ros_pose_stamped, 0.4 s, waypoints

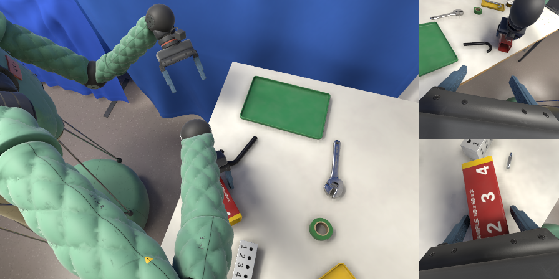R 415 -539 31, -12 -53 -84, -98 21 0, 90. L 547 -235 160, -13 -78 -62, -98 18 -1, 95. Camera 239 -780 913, 27 40 -88, 79 -62 -3
right_pose: {position: {x: 0.4151, y: -0.5394, z: 0.0314}, orientation: {x: 0.602, y: -0.746, z: 0.177, w: 0.222}}
right_gripper: {position: 0.0900}
left_pose: {position: {x: 0.5470, y: -0.2348, z: 0.1601}, orientation: {x: 0.574, y: -0.691, z: 0.286, w: 0.332}}
left_gripper: {position: 0.0950}

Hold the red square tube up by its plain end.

right_pose: {position: {x: 0.4183, y: -0.5480, z: 0.0656}, orientation: {x: 0.605, y: -0.744, z: 0.180, w: 0.221}}
right_gripper: {position: 0.0980}
left_pose: {position: {x: 0.5367, y: -0.2583, z: 0.1606}, orientation: {x: 0.577, y: -0.703, z: 0.253, w: 0.330}}
